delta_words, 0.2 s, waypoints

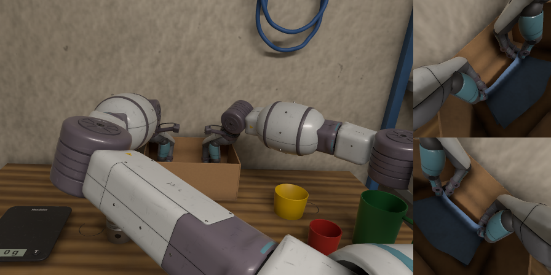R 53 532 1069, 1 100 -9, -39 9 92, 0, tips 23 51 151, 30 71 154, 6 67 153. L -111 530 1053, 2 100 -10, -22 -9 -97, 0, tips 22 -45 155, 31 -64 155, 6 -65 156. Camera 1447, 2 35 93, 100 -7 0

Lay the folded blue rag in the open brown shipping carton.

R away 3 tipaway 2t500508498i499491497m500500499 L away 3 tipaway 2 open 1t502479494i498513495m500507497
